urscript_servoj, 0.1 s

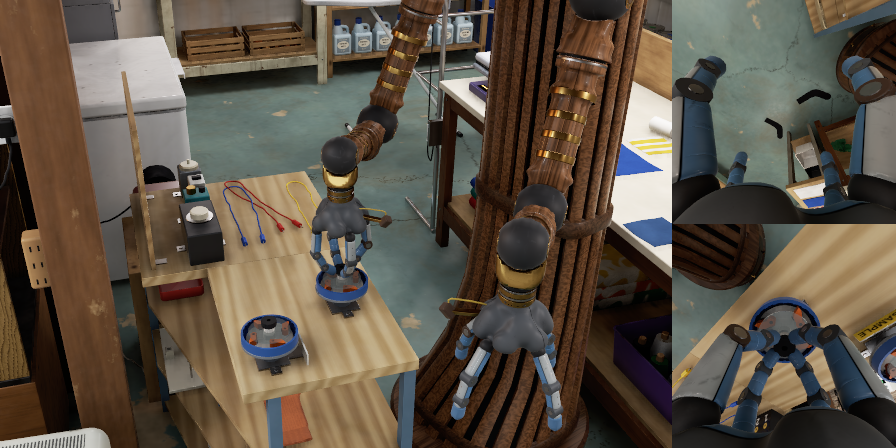R joints 36 17 -74 104 18 -108 57, 527 -28 104, -1 0 -100, 97 -26 -1, 24, tips 0 -21 178, 23 0 178, 0 22 178, -21 -1 178. L joints 17 21 18 95 -7 -116 53, 586 542 178, 0 0 -100, 0 -100 0, 195, tips 0 110 179, 110 0 179, 0 -110 179, -110 0 179. Torso joints 596. Base. Camera 1429 1243 1089, -50 -72 -49, -82 58 -1
servoj([0.6361, 0.2977, -1.2923, 1.8118, 0.3060, -1.8847, 1.0020]) # right
rq_move(223) # right
set_thumb([0.000, -0.021, 0.178]) # right
set_index([0.023, 0.000, 0.178]) # right
set_middle([0.000, 0.022, 0.178]) # right
set_ring([-0.021, -0.001, 0.178]) # right
servoj([0.3005, 0.3719, 0.3086, 1.6646, -0.1212, -2.0172, 0.9288]) # left
rq_move(0) # left
set_thumb([0.000, 0.110, 0.179]) # left
set_index([0.110, 0.000, 0.179]) # left
set_middle([0.000, -0.110, 0.179]) # left
set_ring([-0.110, 0.000, 0.179]) # left
set_torso([0.596])
set_base([0.000, 0.000, 0.0000])

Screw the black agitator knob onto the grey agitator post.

servoj([0.5583, 0.2365, -1.1671, 1.8154, 0.2278, -1.9011, 1.3803]) # right
rq_move(243) # right
set_thumb([0.001, 0.001, 0.165]) # right
set_index([-0.009, 0.001, 0.158]) # right
set_middle([-0.001, -0.009, 0.158]) # right
set_ring([0.011, -0.002, 0.158]) # right
set_base([0.000, 0.000, -0.0004])
